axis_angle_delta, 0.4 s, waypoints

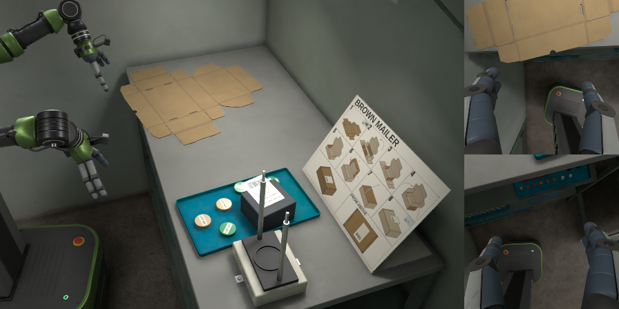R 417 -182 926, 33 -8 -94, 7 -99 11, 126, tips 0 -75 146, 12 74 147, -12 74 147. L 364 310 968, 30 16 -94, 15 -98 -12, 126, tips 0 75 145, 12 -74 147, -12 -74 147. Base. Camera 720 -1125 1814, 5 75 -66, 100 -7 0

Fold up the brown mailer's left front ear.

right position: 0.7 0.3 -0.2; rotation: -0.90 0.43 0.12 0.7; thumb: 0.0 0.0 0.0; index: 0.0 0.0 0.0; middle: 0.0 0.0 0.0
left position: 0.7 0.4 -0.4; rotation: -0.58 0.38 -0.72 0.7
base: 7.8 5.8 9.0
